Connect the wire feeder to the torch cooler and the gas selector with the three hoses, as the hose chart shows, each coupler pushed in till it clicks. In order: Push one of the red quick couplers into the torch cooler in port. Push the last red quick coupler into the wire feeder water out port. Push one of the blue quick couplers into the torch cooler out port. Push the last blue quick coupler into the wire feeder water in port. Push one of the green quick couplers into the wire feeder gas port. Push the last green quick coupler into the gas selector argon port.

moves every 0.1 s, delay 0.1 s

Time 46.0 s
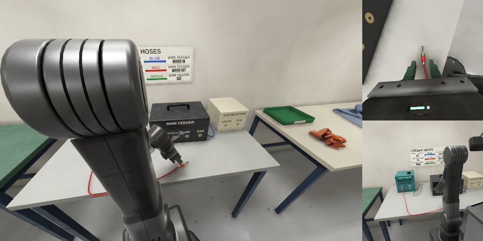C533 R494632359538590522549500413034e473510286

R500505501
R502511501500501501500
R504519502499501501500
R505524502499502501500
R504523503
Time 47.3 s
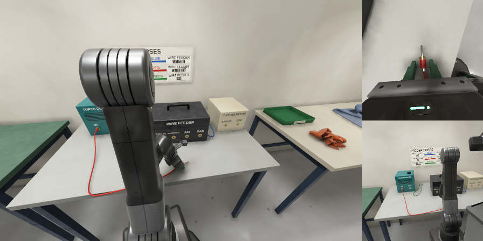C533 R497647360537591520548500412034e471513308

hold
hold
hold
hold
hold
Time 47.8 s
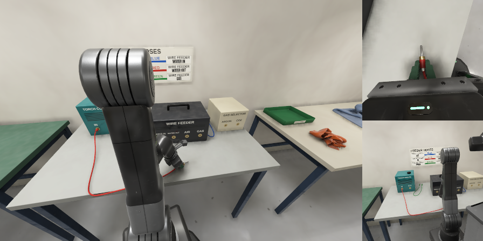C533 R497647360537591520548500412015e471513308

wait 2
R500496500
R499490499
R497480498
R495472496
R494468496
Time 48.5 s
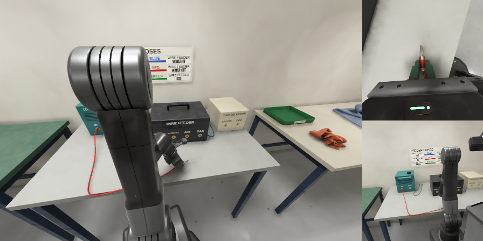C533 R497643360537591520548500412015e471512301

R494469496
R496477498
R497487499
R499494500
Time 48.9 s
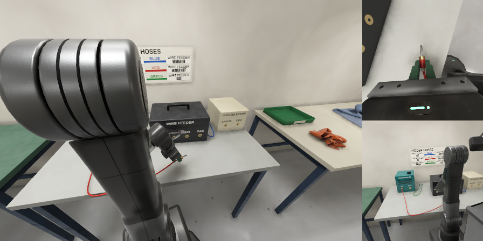C533 R494630359537591520548500412015e473510285

hold
R500500500
hold
hold
R501499502500498500500
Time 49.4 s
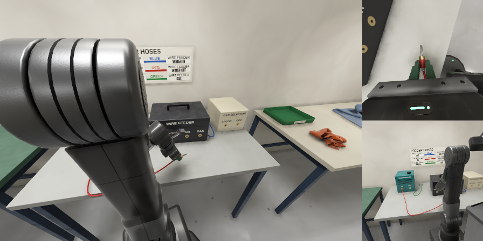C533 R494629359537591520548500412015e474510283

R501499504500495500500
R502498508500491500500
R504497511500487500500
R505497514500484500500
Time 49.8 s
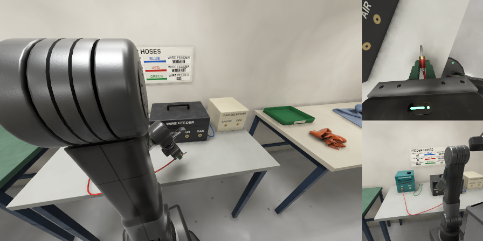C533 R495628361534591523556500417015e474510283

R505497515500483500500
R504497515500482500500
R504497515500481500500
R504497514500482500500
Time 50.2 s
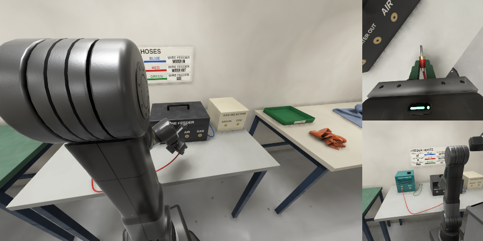C533 R497627368527591531576500435015e473510284

R505497514500482500500
R504496515500481500500
R504496514500482500500
R504497514499482500500
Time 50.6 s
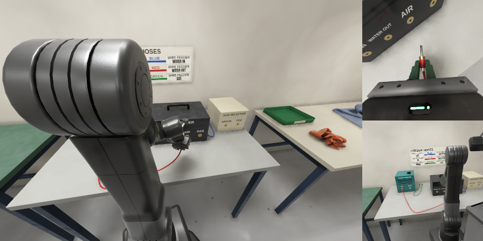C533 R499626374516591538591500459015e473510286

R504497514499481500500
R504496514500481499500
R504496514500482499500
R504497513500483500500
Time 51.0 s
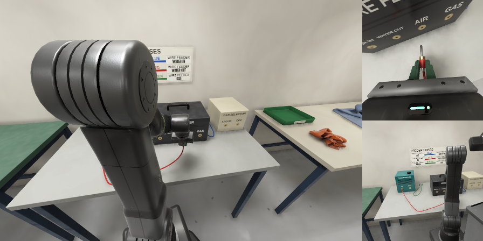C533 R501624381506591540599500486015e474511290

R503497511500484500500
R502498507500488500500
R501498505500493500500
R501499503500496500500
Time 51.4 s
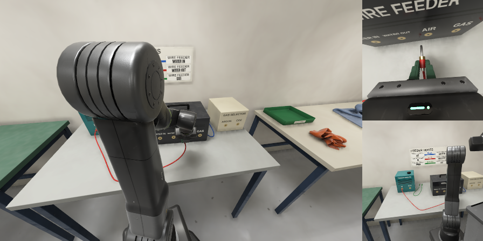C533 R503623385497591541600500506015e475511295

R501499501499497500500
R500500500
hold
hold
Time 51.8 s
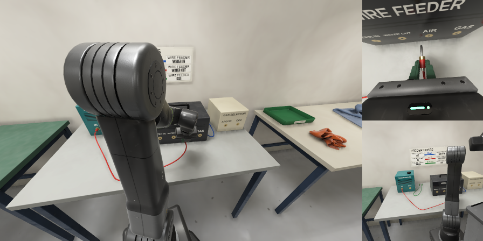C533 R503623386496592540600500510015e476511296

R500500500
hold
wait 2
R494503500
R488507501
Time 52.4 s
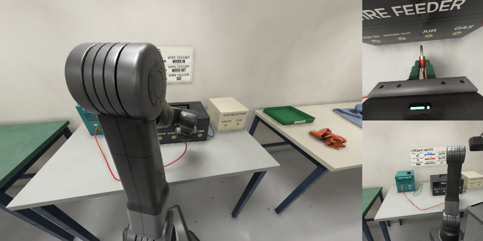C533 R503624386496592540600500510015e476511296

R479513502
R473517503
R471518504
R473517505
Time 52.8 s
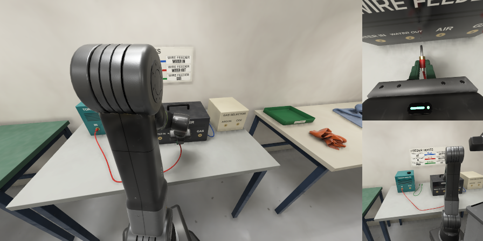C533 R493630387496592539600500509015e475512300

R481511508
R490504511500500500500
R496500512
R498500510
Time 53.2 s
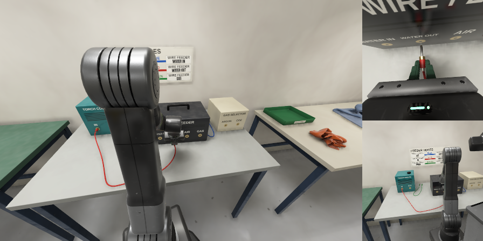C533 R486634391496592539600500510015e473513306

R499500509
R500499507
R500500505
hold
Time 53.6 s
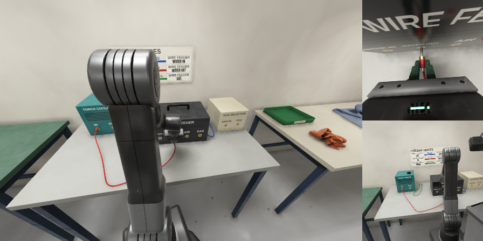C533 R486634395496592540600500510015e473514309

hold
R500500502
R499500505
R499500509501500500500
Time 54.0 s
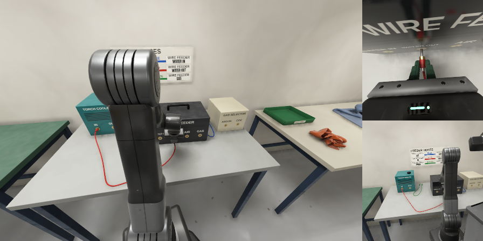C533 R486634396496592540600500510015e473514310

R499500511
R498500512
R498500513
R498500516502500500500
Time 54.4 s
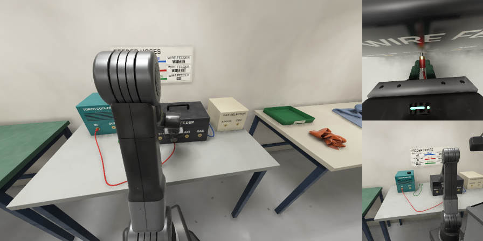C533 R486634399496592539600500510015e473514313

R498500515
R498500511
hold
hold
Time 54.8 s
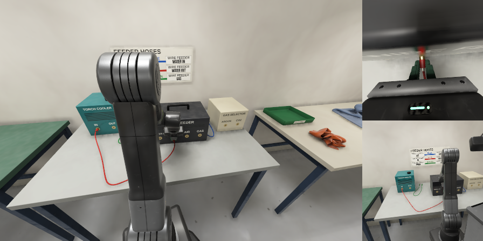C533 R485634402496592540600500510015e473515315

R499500507
R499499504501500500500
R499499501
R500499498500500500500
hold
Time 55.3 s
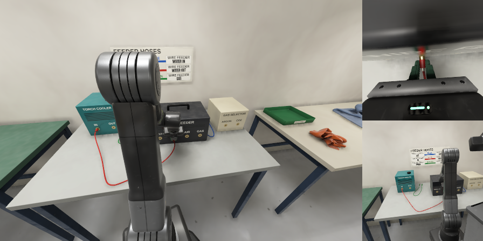C533 R485634401496592540600500509015e473515314

hold
hold
hold
R499499498500500500519
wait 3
R500499498
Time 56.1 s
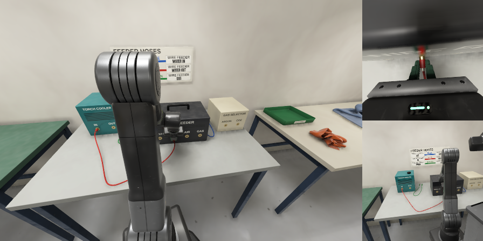C533 R485634400496592540600500509018e473515313

hold
hold
hold
R500494497
R501487494
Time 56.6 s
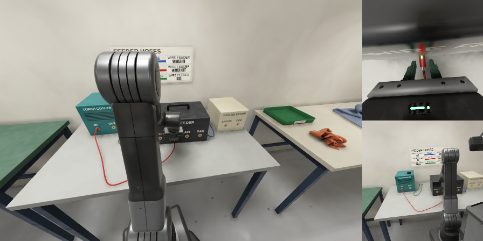C533 R486634400496592540600500509034e473515313

R504477490
R510470488500499500500
R524473486500495500500
R537481486499490500516
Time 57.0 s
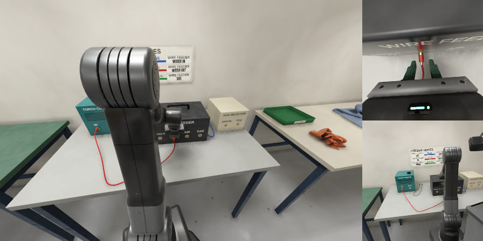C533 R488625397496592540599500510034e474512304

R543490488498486499500
R543496491499483499500
R542501492499481499500
R541503493498481499500
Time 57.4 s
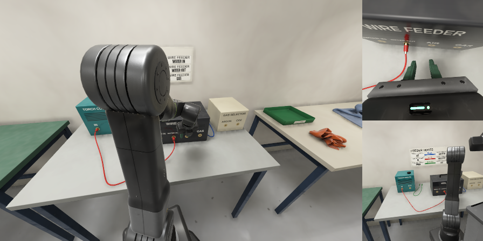C533 R505620391488592537595500530034e478512301

R541504494498482499500
R542504496499482499500
R542505500499481499500
R541506504499481498500
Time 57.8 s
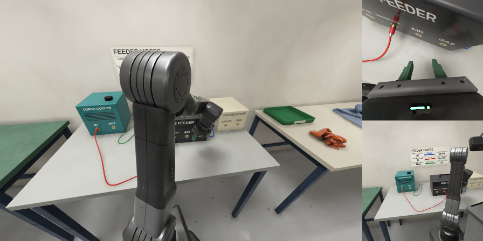C533 R524621389479593531583500555050e487515310

R539508509499482498500
R536509514499482499500
R532511521499482499500
R528512526499482498500
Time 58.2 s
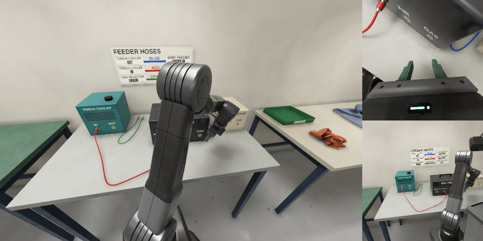C533 R541625392473594522564500577050e500522323

R524512530499481498500
R521512532500482498500
R518512531500483498500
R516511528500485499500
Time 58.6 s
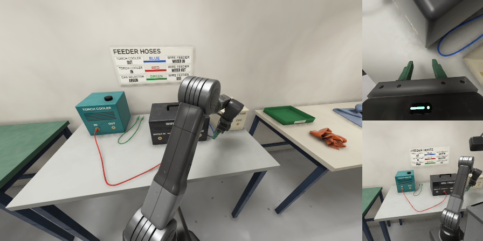C533 R553630405470595513540500592050e511534338

R511508521500489499500
R507504512500493499500
R504501506501496499500
R502500504501498500500
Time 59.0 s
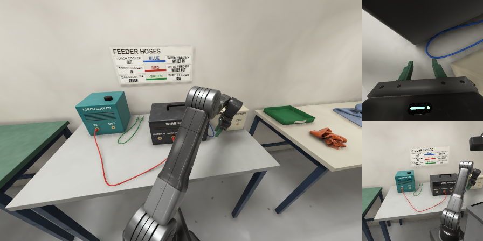C533 R558634414470595506523501597050e516544348

R501500502
hold
hold
R499499499
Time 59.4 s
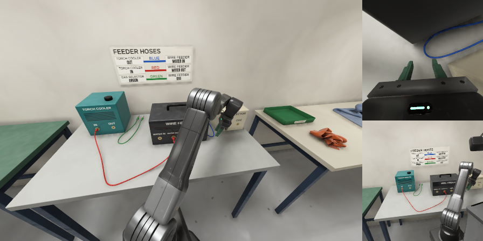C533 R559634416470595506521500598050e517545349

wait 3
R500499499
R498501499
R495505500
R489510501
R484517501
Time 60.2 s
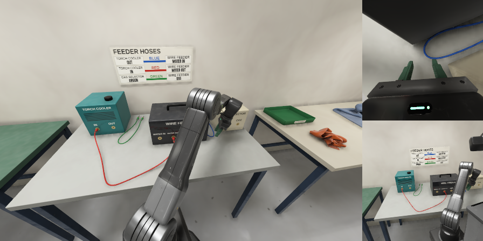C533 R558636416470595507521500598050e516545349

R484520501
R488519501
R494516500
R498512499
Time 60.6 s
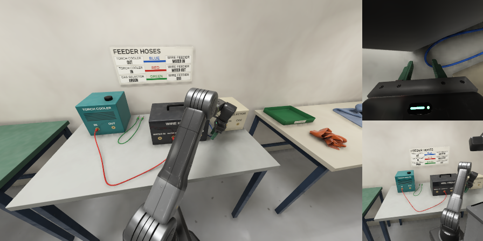C533 R552644417470595506521500598050e514546351

R499508499
hold
hold
R500501499500499500460
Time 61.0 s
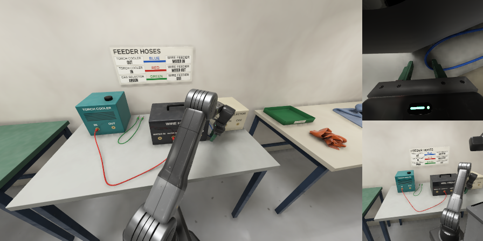C533 R552647417470595507521500598050e515547352

R500501499500499500460
R499501499500500500460
hold
R499501499500500500460
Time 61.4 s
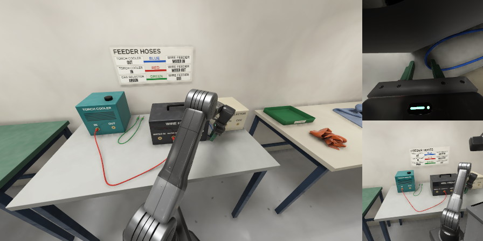C533 R552647417470595506520500598031e515547353

R499501499500500500480
hold
hold
hold
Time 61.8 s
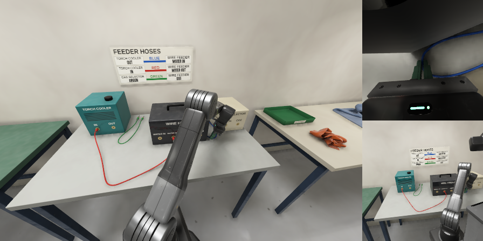C533 R552647417470595506520500598005e515547353

hold
R500495497
R500488494
R501475489
R503464484500500499500
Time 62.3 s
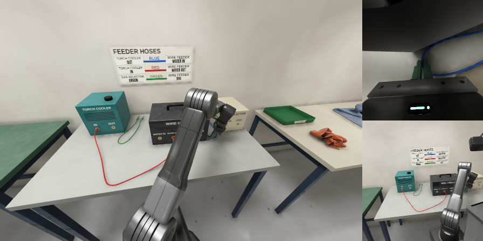C533 R552644416469595506520500598005e514546351

R505455480
R506451477499500499500
R507450476499500498500
R508450477499501498500
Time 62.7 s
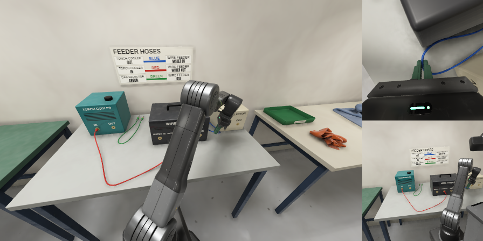C533 R554625407471596506521500598005e511537342

R508450477499503498500
R508451477499504497500
R508450476499506497500
R508450476499508497500
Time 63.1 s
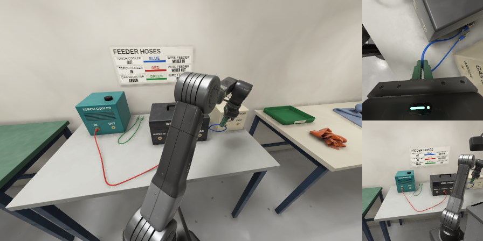C533 R558603397476597506525500597005e507528331

R507451477499511497500
R504451477499512497500
R497451476499513497500
R491451476499514497500
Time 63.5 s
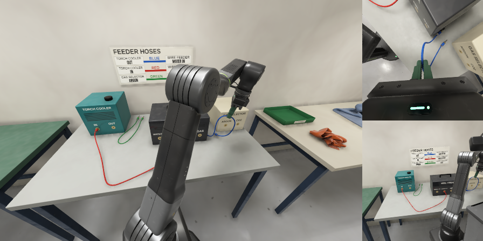C533 R561581387481598509541500591005e503522321

R483454477499516498500
R475458478498517499500
R466463480498517499500
R460468483499517499500
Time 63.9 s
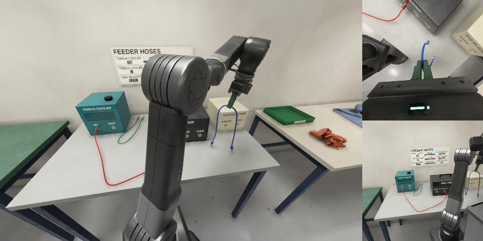C533 R552562378487599511563500578005e494516310

R455473485500517500500
R451479488500517500500
R448485490500517500500
R447489492500517501500
